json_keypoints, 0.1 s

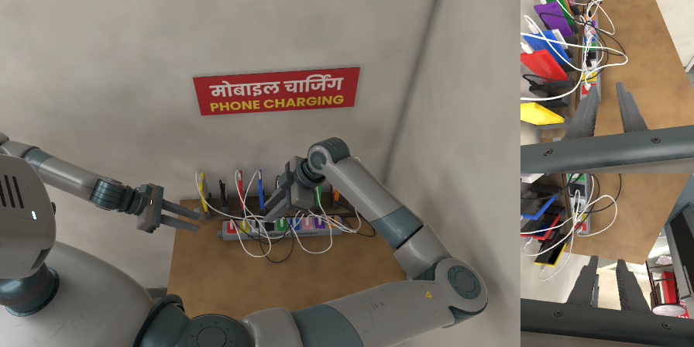R 506 -147 1144, -14 50 -85, -93 -37 -6, 30. L 464 78 1034, 35 -65 -67, -90 -44 -4, 30. Base. Camera -13 -384 1962, 59 29 -76, 38 -92 -6
{"right": {"points": [523.1, -207.2, 1247.0, 529.6, -138.0, 1146.0, 483.0, -156.6, 1142.8]}, "left": {"points": [421.3, 156.7, 1114.7, 441.4, 67.3, 1033.4, 486.0, 89.4, 1035.4]}, "base": [0.0, 0.0, 0.000]}

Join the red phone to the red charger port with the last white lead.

{"right": {"points": [519.7, -210.7, 1248.0, 525.2, -141.6, 1147.0, 478.7, -160.4, 1144.1]}, "left": {"points": [419.1, 158.0, 1115.3, 439.2, 68.5, 1034.1, 483.9, 90.5, 1036.1]}}
